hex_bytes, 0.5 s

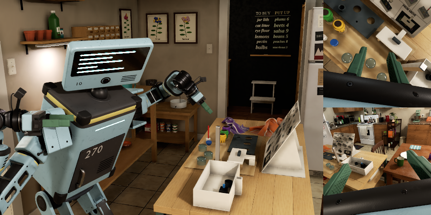R -290 287 1001, 99 7 15, 16 -15 -98, 110. L 223 438 1663, 63 77 13, 19 1 -98, 40. Base. Camera 703, -1 24 97, 100 2 0

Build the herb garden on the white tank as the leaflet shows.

800800800800800800000752279A589138386B8A1F800800800
